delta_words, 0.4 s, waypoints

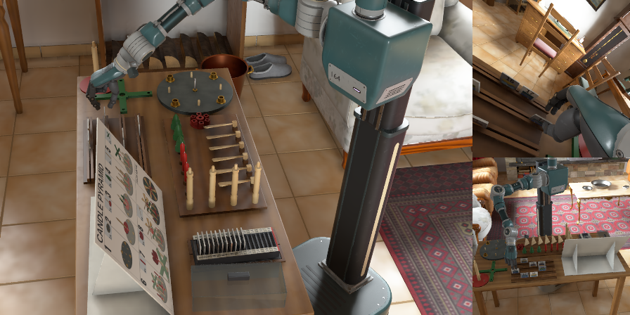R -353 1073 1556, -7 100 0, -99 -7 -14, 21, tips 15 29 124, 24 64 125, 7 65 125, -10 41 66, -21 39 60. Base. Camera 1155, 3 63 78, 100 -5 0

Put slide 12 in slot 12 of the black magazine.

R down 18 near 2 close 14t500507500i499491500m500491500r500500500l500500500 B500500500
